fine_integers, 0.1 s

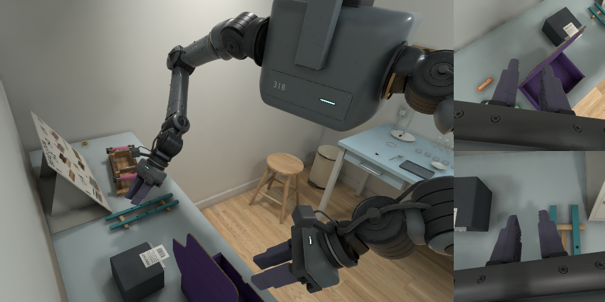R 371 -355 145, 68 -4 -73, -6 -100 0, 26. L 446 149 349, 35 -61 -71, -87 -50 0, 30. Base. Camera 745 262 765, -69 -50 -52, -64 76 10
37099,-35478,14517,28983,-884,11492,2615,44617,14940,34887,22504,-12945,9255,2954,0,0,0

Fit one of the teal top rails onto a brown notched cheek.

32973,-37790,12267,28870,-1657,11247,2615,44617,14959,34886,22512,-12947,9255,2954,-1,-1,0
